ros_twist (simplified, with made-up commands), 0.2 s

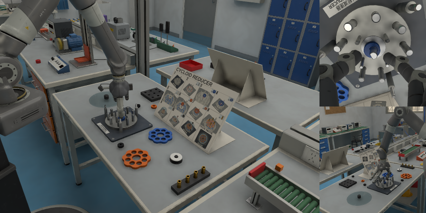R 510 -153 75, 0 -1 -100, 81 58 -1, 39, tips 0 -33 176, 30 120 161, 0 30 178, -30 124 157. Base. Camera -371 -853 722, 77 41 -48, 48 -88 2

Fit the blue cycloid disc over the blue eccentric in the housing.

twist: {linear: {x: -0.001, y: -0.001, z: 0.146}, angular: {x: 0.00, y: 0.00, z: 0.00}}
gripper: {position: 0.040}
thumb: {thumb_x: 0.000, thumb_y: 0.000, thumb_z: 0.000}
index: {index_x: 0.000, index_y: -0.005, index_z: 0.004}
middle: {middle_x: 0.000, middle_y: 0.000, middle_z: 0.000}
ring: {ring_x: 0.000, ring_y: 0.000, ring_z: 0.000}
cmd_vel: {linear: {x: 0.000, y: 0.000}, angular: {z: 0.00}}
